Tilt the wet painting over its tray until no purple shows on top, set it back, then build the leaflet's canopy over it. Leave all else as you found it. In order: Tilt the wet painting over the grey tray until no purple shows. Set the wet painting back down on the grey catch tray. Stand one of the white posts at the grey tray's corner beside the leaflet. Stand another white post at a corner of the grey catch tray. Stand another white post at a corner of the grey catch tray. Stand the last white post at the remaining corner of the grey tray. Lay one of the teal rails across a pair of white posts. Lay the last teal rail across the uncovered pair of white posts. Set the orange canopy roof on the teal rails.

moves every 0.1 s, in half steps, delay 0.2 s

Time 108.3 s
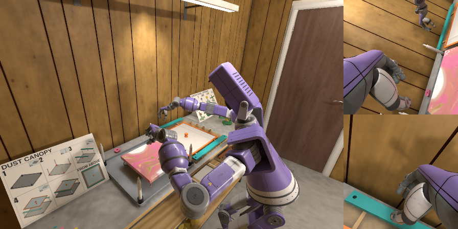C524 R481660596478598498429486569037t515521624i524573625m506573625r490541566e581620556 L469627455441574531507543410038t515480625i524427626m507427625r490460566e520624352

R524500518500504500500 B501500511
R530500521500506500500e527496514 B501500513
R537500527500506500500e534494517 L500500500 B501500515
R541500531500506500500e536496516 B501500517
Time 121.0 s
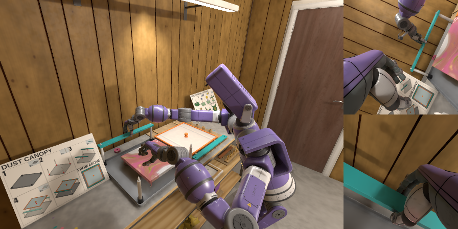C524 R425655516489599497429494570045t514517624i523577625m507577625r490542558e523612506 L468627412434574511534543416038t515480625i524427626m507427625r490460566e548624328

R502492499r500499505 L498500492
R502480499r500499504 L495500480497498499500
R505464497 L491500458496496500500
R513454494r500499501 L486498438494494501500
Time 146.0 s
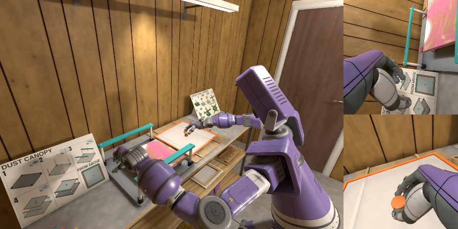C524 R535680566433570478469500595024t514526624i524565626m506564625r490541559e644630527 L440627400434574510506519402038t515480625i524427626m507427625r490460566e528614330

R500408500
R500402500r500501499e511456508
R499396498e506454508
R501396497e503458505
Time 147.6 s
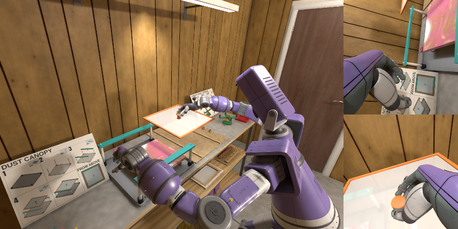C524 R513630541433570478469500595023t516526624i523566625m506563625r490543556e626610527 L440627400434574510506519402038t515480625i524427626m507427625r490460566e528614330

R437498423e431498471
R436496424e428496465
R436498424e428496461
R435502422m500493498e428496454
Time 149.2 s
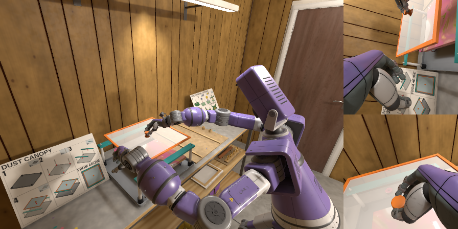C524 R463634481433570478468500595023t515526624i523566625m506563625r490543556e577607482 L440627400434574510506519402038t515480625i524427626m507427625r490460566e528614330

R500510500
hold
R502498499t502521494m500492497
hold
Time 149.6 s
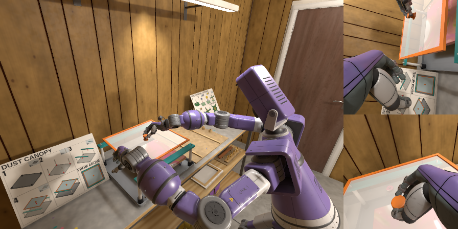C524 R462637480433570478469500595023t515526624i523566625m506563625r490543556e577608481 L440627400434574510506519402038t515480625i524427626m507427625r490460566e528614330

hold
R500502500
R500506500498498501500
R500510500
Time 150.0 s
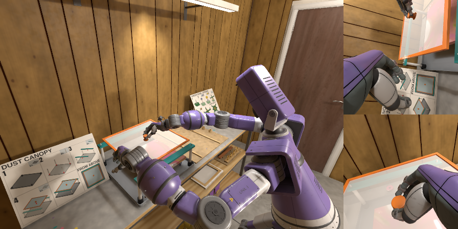C524 R462637480433570478469500595023t514526624i523566625m506563625r490543556e577609481 L440627400434574510506519402038t515480625i524427626m507427625r490460566e528614330

R501510502497500499500
R501512502497500499500
R501512502498498501500
R501514502
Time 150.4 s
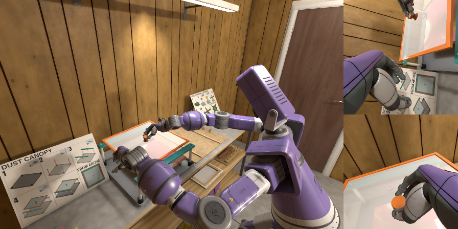C524 R462640480433570476468502595023t514526624i523566625m506564625r490543556e577610481 L440627400434574510506519402038t515480625i524427626m507427625r490460566e528614330

R501516502
R502516499
R502516499
R500514500
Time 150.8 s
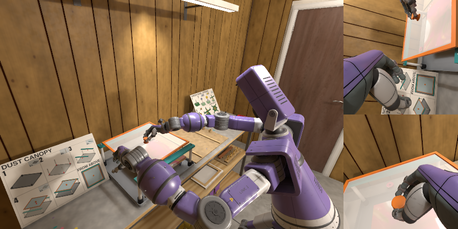C524 R462643480433570475467502594023t514526624i523566625m506564625r490543556e577612481 L440627400434574510506519402038t515480625i524427626m507427625r490460566e528614330

R500512500
hold
hold
R501500502
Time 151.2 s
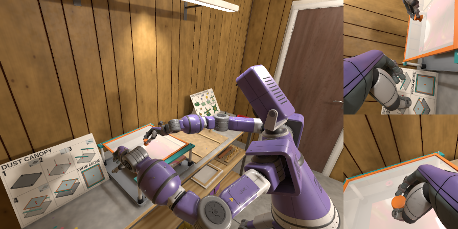C524 R462646480433570475467502594023t515527624i523566625m506563625r490543556e577614481 L440627400434574510506519402038t515480625i524427626m507427625r490460566e528614330

hold
R500502500t503516496i499491498m500494498
Rt501505499i500497499m500498499
Rt500499500i500501500m500501500
Ri500501500m500502500
Rt500498500i499502500m500502500
Rt500498500i500502500m500502500
Rt500494500i500506500m500507500r500499502
Rt500490500i500511500m500513500r500499505
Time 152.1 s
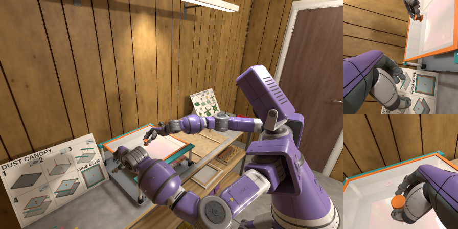C524 R462646480433570475467502594028t515524624i523569625m506566626r490543556e577614481 L440627400434574510506519402038t515480625i524427626m507427625r490460566e528614330

Rt500487500i500513500m500516500r500497507
Rt500491500r500498507
Rm501506500
Rr500500503
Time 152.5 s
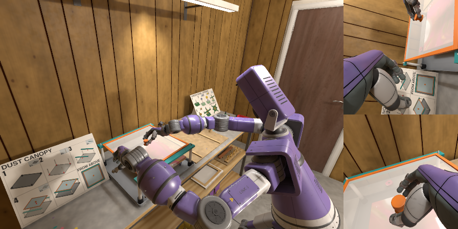C524 R462647480433570475467502594054t515512624i523582625m506582626r490540563e577614481 L440627400434574510506519402038t515480625i524427626m507427625r490460566e528614330

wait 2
R500496500
R500484500
R501470502
R507458501
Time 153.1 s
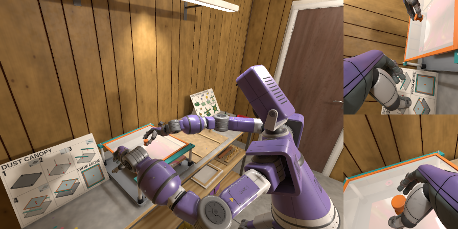C524 R462646480433570475467502594057t515511624i523583625m507583626r490540566e577613481 L440627400434574510506519402038t515480625i524427626m507427625r490460566e528614330

R516450501e510470526
R533448504e523468549
R553452508e533472566
R570458511e545478576
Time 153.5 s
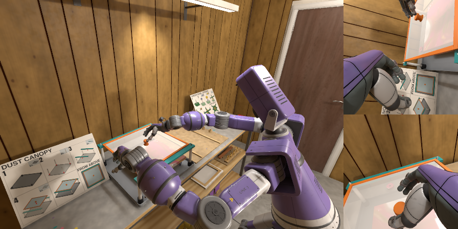C524 R464637480433570475467502594057t515511624i523583625m507583626r490540566e579608487 L440627400434574510506519402038t515480625i524427626m507427625r490460566e528614330

R583458512
R589462511
R589462511
R587462510
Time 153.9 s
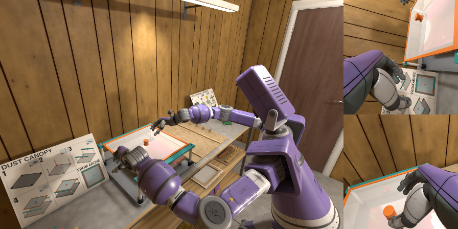C524 R477629483432569475467502595057t515511624i523583625m507583626r490540566e587604499 L440627400434574510506519402038t515480625i524427626m507427625r490460566e528614330

R580466511e556478549
R570470509
R554478508
R530488503
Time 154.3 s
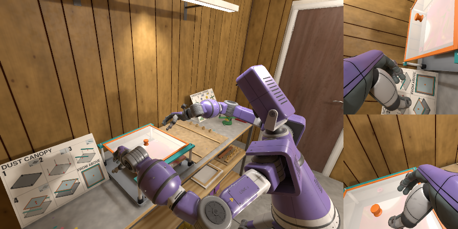C524 R497620485432569476467501595057t515511624i523583625m507583626r490540566e602600514 L440627400434574510506519402038t515480625i524427626m507427625r490460566e528614330

hold
R500500500
hold
hold
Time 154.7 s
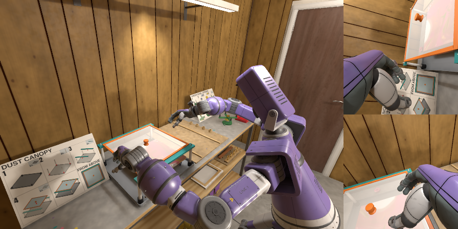C524 R503618486433570475467502594057t515511624i523583625m507583626r490540566e605599516 L440627400434574510506519402038t515480625i524427626m507427625r490460566e528614330

hold
hold
hold
hold
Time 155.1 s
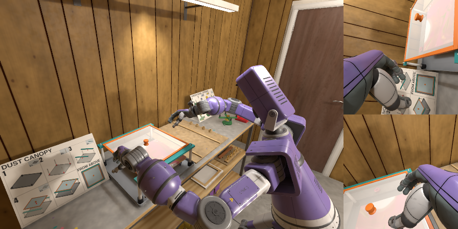C524 R503618486433570475467502594057t515511624i523583625m507583626r490540566e604599516 L440627400434574510506519402038t515480625i524427626m507427625r490460566e528614330

hold
hold
hold
hold
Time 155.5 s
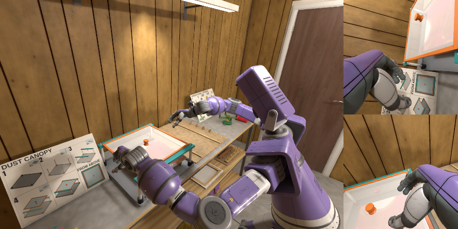C524 R503618486433570475467502594057t515511624i523583625m507583626r490540566e604599516 L440627400434574510506519402038t515480625i524427626m507427625r490460566e528614330

done
